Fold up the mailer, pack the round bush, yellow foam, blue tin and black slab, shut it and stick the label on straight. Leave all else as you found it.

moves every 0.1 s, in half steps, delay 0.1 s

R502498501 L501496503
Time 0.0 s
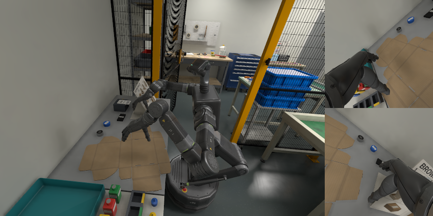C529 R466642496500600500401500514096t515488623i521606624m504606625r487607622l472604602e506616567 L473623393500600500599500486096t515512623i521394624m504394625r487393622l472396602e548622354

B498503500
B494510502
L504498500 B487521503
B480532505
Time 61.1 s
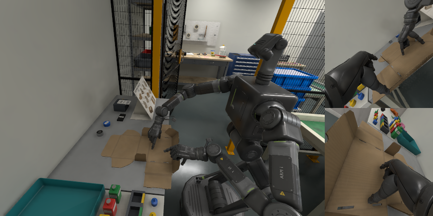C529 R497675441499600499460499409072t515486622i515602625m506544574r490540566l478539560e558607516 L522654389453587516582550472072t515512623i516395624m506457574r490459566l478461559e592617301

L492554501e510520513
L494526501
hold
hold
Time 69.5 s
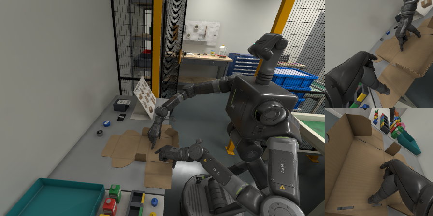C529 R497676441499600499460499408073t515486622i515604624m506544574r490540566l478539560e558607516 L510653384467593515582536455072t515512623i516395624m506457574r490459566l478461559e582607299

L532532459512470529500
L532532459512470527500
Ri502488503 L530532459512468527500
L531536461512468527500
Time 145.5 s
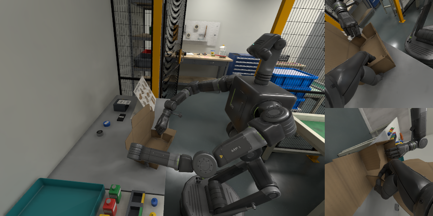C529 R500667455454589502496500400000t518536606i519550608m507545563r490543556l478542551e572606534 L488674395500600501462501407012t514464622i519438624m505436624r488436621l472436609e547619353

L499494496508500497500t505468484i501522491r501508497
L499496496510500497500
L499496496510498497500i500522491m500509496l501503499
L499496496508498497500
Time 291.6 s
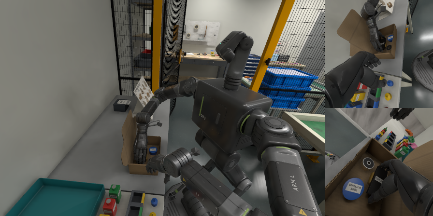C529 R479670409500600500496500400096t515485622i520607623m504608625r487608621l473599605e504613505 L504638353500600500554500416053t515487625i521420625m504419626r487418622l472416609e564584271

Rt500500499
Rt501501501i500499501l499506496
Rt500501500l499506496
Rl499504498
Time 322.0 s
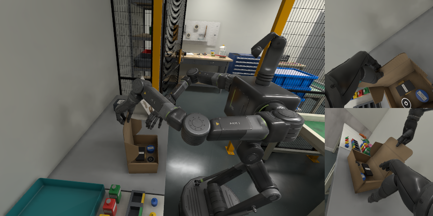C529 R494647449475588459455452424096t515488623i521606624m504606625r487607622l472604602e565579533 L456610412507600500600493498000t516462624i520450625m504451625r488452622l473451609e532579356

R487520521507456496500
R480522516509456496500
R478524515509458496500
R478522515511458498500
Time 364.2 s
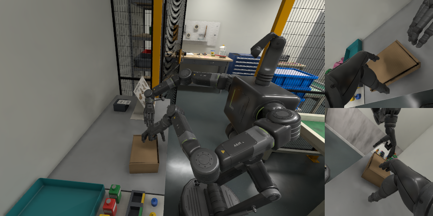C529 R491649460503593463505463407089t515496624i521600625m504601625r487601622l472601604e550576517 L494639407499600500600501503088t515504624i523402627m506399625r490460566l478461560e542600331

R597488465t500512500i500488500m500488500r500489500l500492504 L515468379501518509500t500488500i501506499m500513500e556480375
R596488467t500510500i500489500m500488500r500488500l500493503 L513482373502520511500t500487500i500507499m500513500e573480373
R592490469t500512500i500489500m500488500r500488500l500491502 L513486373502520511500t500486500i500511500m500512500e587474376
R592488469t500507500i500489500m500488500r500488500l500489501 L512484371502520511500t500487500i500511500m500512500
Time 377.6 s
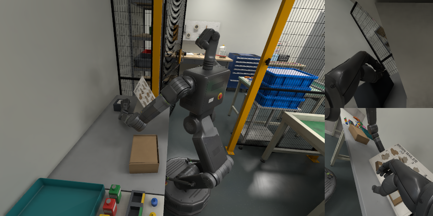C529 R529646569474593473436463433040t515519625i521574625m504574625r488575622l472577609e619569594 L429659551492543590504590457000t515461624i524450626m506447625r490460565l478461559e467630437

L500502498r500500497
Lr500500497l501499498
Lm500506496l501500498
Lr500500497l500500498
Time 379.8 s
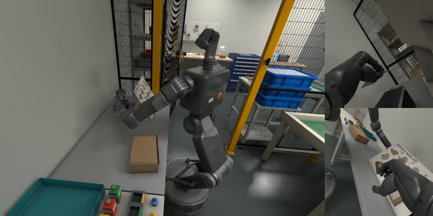C529 R529646569474593473436463433040t515519625i521574625m504574625r488575622l472577609e619569594 L421632548491544590504590456000t514460624i523451625m506448625r490457556l478458551e459618428

hold
hold
hold
L504496460
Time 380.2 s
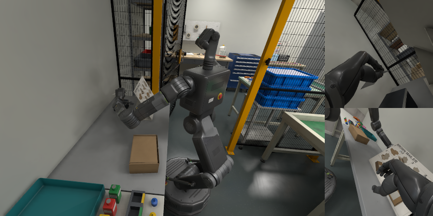C529 R529646569474593473436463433040t515519625i521574625m504574625r488575622l472577609e619569594 L421632549492544590504590456000t514460624i523451625m506448625r490457556l478458551e459618428

L507492420
L507490392
L509490392
L509492396
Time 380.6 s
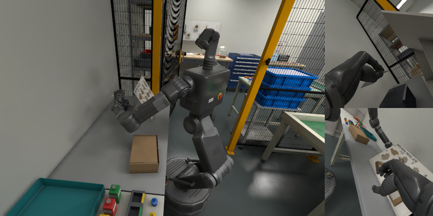C529 R529646569474593473436463433040t515519625i521574625m504574625r488575622l472577609e619569594 L422631534491544589504590456000t514460624i523451625m506448625r490457556l478458551e460615417

L509494398
L517492400500504500500t503486495m499506497
L527492402500506500500e511432428
L537490404500508500500
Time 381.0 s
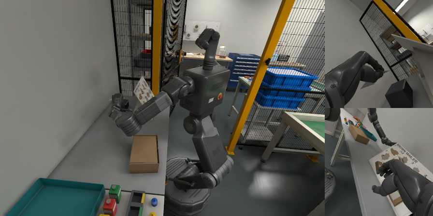C529 R529646569474593473436463433040t515519625i521574625m504574625r488575622l472577609e619569594 L425630512493544590503590456000t514460624i523451625m506448625r490457556l478458551e464604397

L545490406500510500500
L549490409500512500500
L547490415502512500500
L533492446
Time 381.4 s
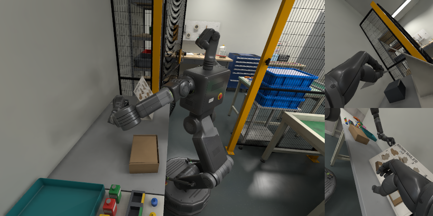C529 R529646569474593473436463433040t515519625i521574625m504574625r488575622l472577609e619569594 L433628496498544590501590456000t514460624i523451625m506448625r490457556l478458551e464589389

L514496478
hold
L500498500
hold
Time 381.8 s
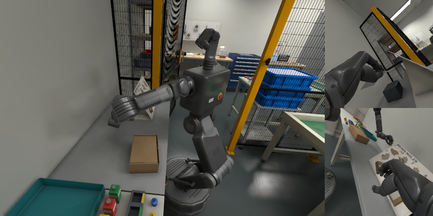C529 R529646569474593473436463433040t515519625i521574625m504574625r488575622l472577609e619569594 L436628491500543590500590457000t514460624i523451625m506448625r490457556l478458551e462579389

hold
B499501503
B497502513
B494505526
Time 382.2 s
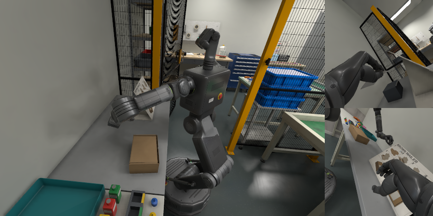C529 R528646568475593473437463432040t515519625i521574625m504574625r488575622l472577609e617569594 L436628489499543590501590457000t514460624i523451625m506448625r490457556l478458551e463579387

B490508541
L502498496500500500500 B487510553
B484511563
B482513570
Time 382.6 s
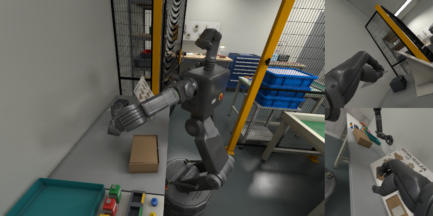C529 R517646557478593470445463425040t515519625i521574625m504574625r488575622l472577609e606569594 L435628468488543589506590457000t514460624i523451625m506448625r490457556l478458551e472579373

B481514575
B480514578
B480514577
B481513573
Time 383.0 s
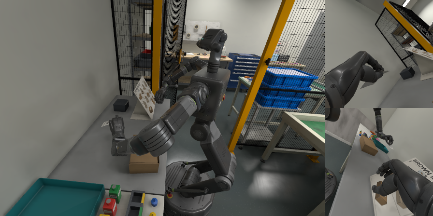C529 R502646534485593466463463415040t515519625i521574625m504574625r488575622l472577609e581569590 L441628429469543585515590459000t514460624i523451625m506448625r490457556l478458551e497579345

B483512567
B486510559
B489509548
B492506535
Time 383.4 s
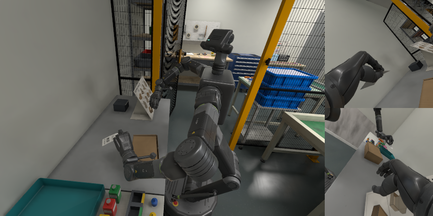C529 R493646512492593464479463409040t515519625i521574625m504574625r488575622l472577609e559569581 L453628397454543577522590463000t514460624i523451625m506448625r490457556l478458551e525579324

B495504520
hold
hold
hold
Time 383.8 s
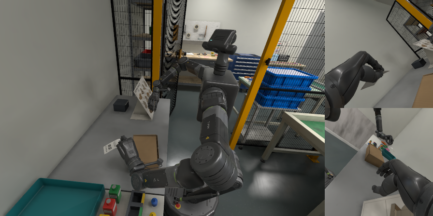C529 R492646506494593463484463409040t515519625i521574625m504574625r488575622l472577609e552569577 L457628389450543575524590464000t514460624i523451625m506448625r490457556l478458551e536578318

hold
hold
Lm500505498
hold
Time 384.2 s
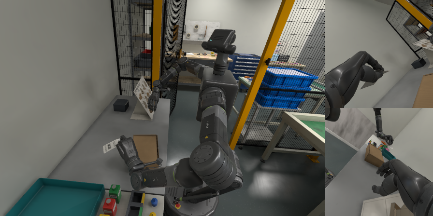C529 R491646506494593463484463409040t515519625i521574625m504574625r488575622l472577609e552569577 L457628389450543575524590464000t514460624i523451625m506448625r490457556l478458551e536579319

hold
R480490465504494501500 L518502520510504492500
R462480428510490500500 L534504538523508484500
R450472400513486499500 L545508548531510480500
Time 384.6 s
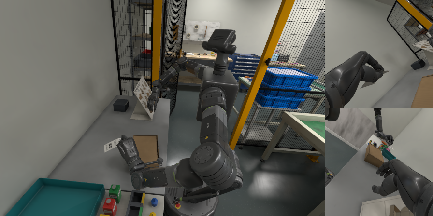C529 R488645500495594466487465407040t515519625i521574625m504574625r488575622l472577609e545567573 L460628393454541579528591469000t514460624i523451625m506448625r490457556l478458551e537582319

R449472402513486499500 L543508547531510480500
R447472401512486501500 L547508549531512480500
R450472403512486501500 L545508550531512480500
R452472404512486501500 L545508550531512480500
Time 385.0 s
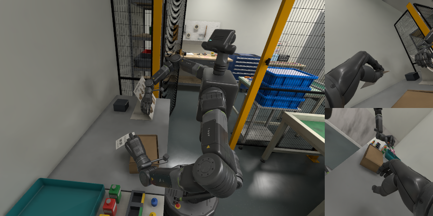C529 R478640481499596473496473404040t515519625i521574625m504574625r488575622l472577609e529561558 L469630402465528589539591486000t514460624i523451625m506448625r490457556l478458551e541592320

R452472404512486501500 L547508552529512479500
R450472403512488501500 L547508549529512479500
R454474408510488500500e448494402 L543508547528510480500
R470482438507492500500e468506437 L531504533519506486500
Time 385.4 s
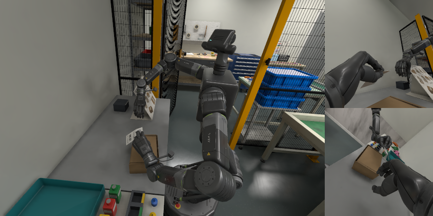C529 R468635462501598481504481402040t515519625i521574625m504574625r488575622l472577609e517557538 L478631412475514596551586501000t514460624i523451625m506448625r490457556l478458551e545603322

Re486506474
hold
hold
hold
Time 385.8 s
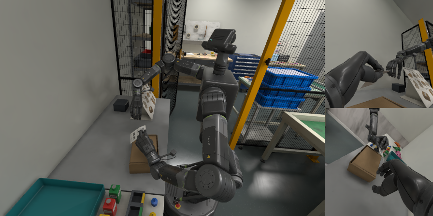C529 R467634459501598483506483402040t515519625i521574625m504574625r488575622l472577609e515558535 L480631414476511596553585503000t514460624i523451625m506448625r490457556l478458551e545605323

hold
hold
L500500500
R501500503
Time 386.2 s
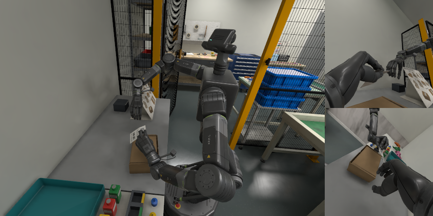C529 R467634459501598483506483402040t515519625i521574625m504574625r488575622l472577609e515558535 L480631413476511596553585503000t514460624i523451625m506448625r490457556l478458551e545605323

hold
hold
hold
L511514498493508500500
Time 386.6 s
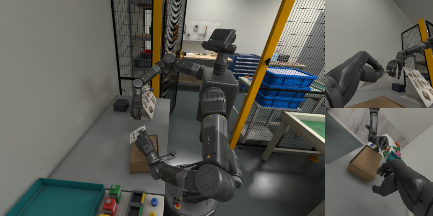C529 R467634459501598483506482402040t515519625i521574625m504574625r488575622l472577609e515558535 L480631413476512596553585503000t514460624i523451625m506448625r490457556l478458551e545605323

L522532496485514497500
L528542495481518496500
L526540494481516496500
L518526495487510498500
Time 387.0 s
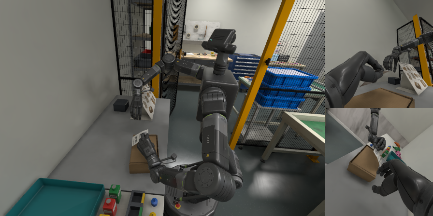C529 R467634459501598483506483402040t515519625i521574625m504574625r488575622l472577609e515558535 L483638413485521597554584491000t514460624i523451625m506448625r490457556l478458551e544603322

hold
L503502502
hold
hold
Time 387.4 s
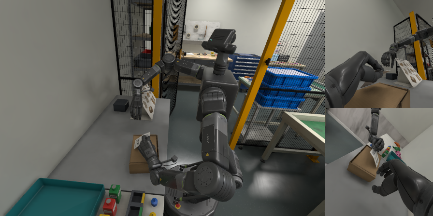C529 R467634459501598483506482402040t515519625i521574625m504574625r488575622l472577609e515558535 L485641412488525596554583486000t514460624i523451625m506448625r490457556l478458551e543601322

hold
hold
L502496504
L501496506
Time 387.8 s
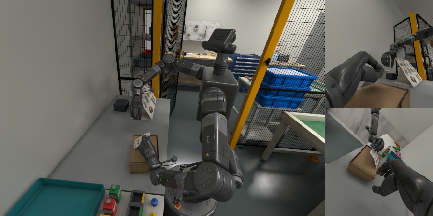C529 R467634459501598483506483402040t515519625i521574625m504574625r488575622l472577609e515558535 L485641412488525596554583486000t514460624i523451625m506448625r490457556l478458551e543601322

hold
hold
hold
L503506502
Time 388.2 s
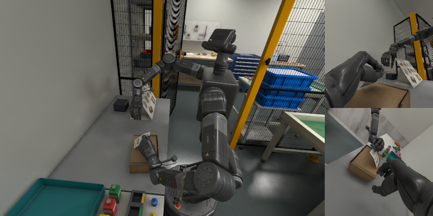C529 R467634459501598483506482402040t515519625i521574625m504574625r488575622l472577609e515558535 L485641412488525596554583486000t514460624i523451625m506448625r490457556l478458551e543602322

L503514502
L504518501500500493500
L503518499500502486500i499506498m500506497
L503516499500502478500
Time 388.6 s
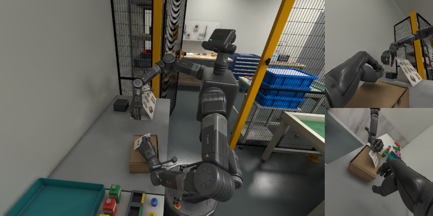C529 R467634459501598483506482402040t515519625i521574625m504574625r488575622l472577609e515558535 L485643412488525596557581486000t514460624i523451625m506448625r490457556l478458551e544603323

L502516501501500474500
L502514501500498471500
L503514502500500471500
L502508501501500481500
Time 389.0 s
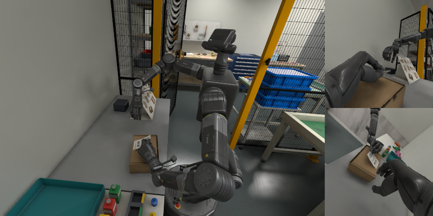C529 R467634459501598483506482402040t515519625i521574625m504574625r488575622l472577609e515558535 L486647412494526596572569486000t515460624i524451625m507448625r490457556l478458551e544602322

hold
hold
hold
R503508468502500501500t500503500i500497500m500498500r500497500l500497500e491516482
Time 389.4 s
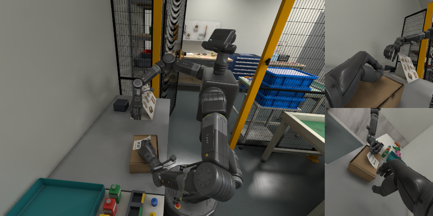C529 R467634459501598483506483402040t515519625i521574625m504574625r488575622l472577609e515558535 L486648412495526596574566486000t515460624i524451625m507448625r490457556l478458551e544602322

R505520436504500501500t500506500i500495500m500496500r500494500l500494500e481524458
R507528412507500500500i500495500
R503524410507500500500t500505500i500495500m500496500r500495500l500495500
R504528413506500502500t500503500m500496500r500497500e478520427
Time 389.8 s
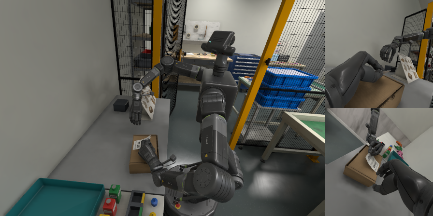C529 R467638447501599486506486401030t515525625i521569625m504570625r488570622l472571609e512561528 L486648412494526596574566487000t515460624i524451625m507448625r490457556l478458551e543602322

R505530414506500502500t500504499m500499500e483534430
R505528414506502502500t501512497i500494498m500498499e486540432
R505528414506502502500t500502499i500499499m499500500e488546429 L502498504
R505532429509502501500t500505499i500496499m500498500e494544435
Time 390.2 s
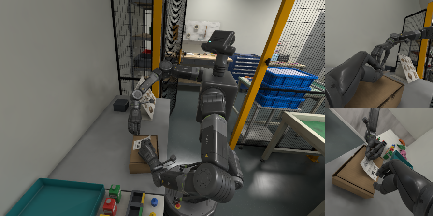C529 R468645428501600491505491401017t516533623i521563624m504567624r488567622l472569609e508569511 L486648412495526596574566486000t515460624i524451625m507448625r490457556l478458551e543602322

R504536445509500501500t499494502i500503501m500499501e498544443
R503540468509500501500e501542460
R503540485508500503500e500540471
R504532498t500498500e501536488
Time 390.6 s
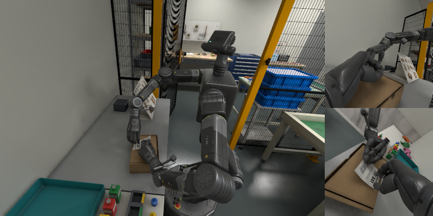C529 R468652420501600497505497400022t515529624i521566625m504567625r488567622l472569609e508575504 L486648412495526596574566487000t515460624i524451625m507448625r490457556l478458551e543602322

R503526502502500501500
R501522503
R499520502
R502522501e503524495 Lt504486495i498505498m499507496
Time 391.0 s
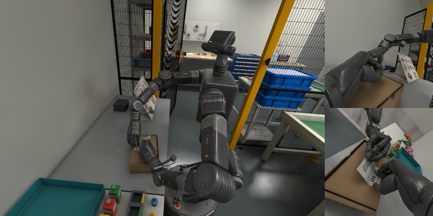C529 R468656420500600498505498400023t516527624i521566625m504566625r488567622l472569609e508580502 L486648412494526596574566486000t514460624i524451625m507448625r490457556l478458551e543602322

hold
Rt499499500
Rt499504500i500498500m500499500
Rt500509498i500496499m500498499
Rt500514497i500494498m500497499 Lt502493497i499502499m500503498
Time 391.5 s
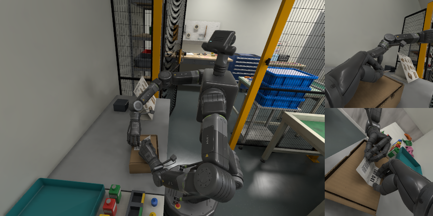C529 R468656420500600499505499400024t516527624i521566625m504566625r488567622l472569609e508581502 L486648412494526596574566486000t515460624i524451625m506448625r490457556l478458551e543603322

Rt500513497 Lt499500500i500499500m500501500
Rt500510498 Lt500501500m500499500
Lt500501500i500497501m500498500
Rt499507499i500501501m500500501 Lt501501500i501495502m500497500
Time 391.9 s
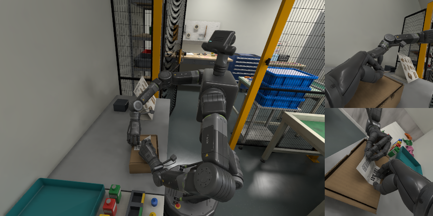C529 R468656420500600499505499400016t517531623i521560623m504563624r488567622l472569609e508581502 L486648413495526596574566486000t514462624i523452625m507448625r490457556l478458551e543602322

Rt499505499m500501501 Lt501502499i501494501m500496500
Lt502508499i500486500m500492500r500502504l501502502
Rt499503500i500502501m500502501 Lt502509500r500501504l501503503
Rt499501501i500503501m500503501 Lt502508500i500492500m500495501r500502507l500502505
